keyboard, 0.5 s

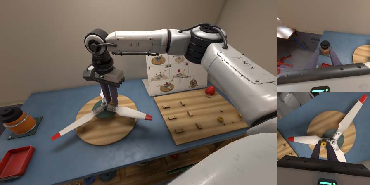R -120 367 345, 0 100 0, -92 0 38, 24. L -490 267 190, -43 67 61, 82 0 58, 43. Base. Head -28 42. Camera 492, 0 67 74, 100 0 0

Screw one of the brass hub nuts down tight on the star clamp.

R> f16 x24
